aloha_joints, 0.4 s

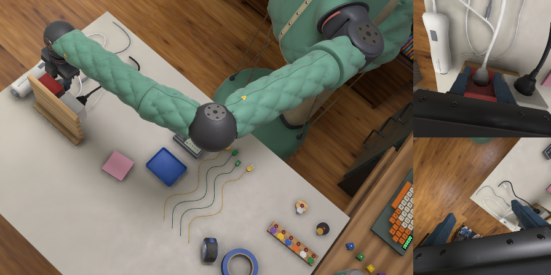R joints 119 44 -91 115 -64 98 -107, 628 -132 449, 0 0 -100, 0 100 0, 110. L joints 100 26 -110 83 91 -75 92, 925 91 134, 15 9 -99, -58 81 -2, 45. Torso joints 612. Camera 841 799 1388, -24 -33 -92, -96 24 16
[1.750, 0.450, -1.915, 1.443, 1.584, -1.313, 1.608, 0.41, 2.069, 0.766, -1.594, 2.007, -1.115, 1.707, -1.873, 1.00, 0.612]

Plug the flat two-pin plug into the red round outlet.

[1.817, 0.456, -1.902, 1.524, 1.621, -1.358, 1.667, 0.41, 2.070, 0.765, -1.593, 2.006, -1.114, 1.707, -1.873, 1.00, 0.612]
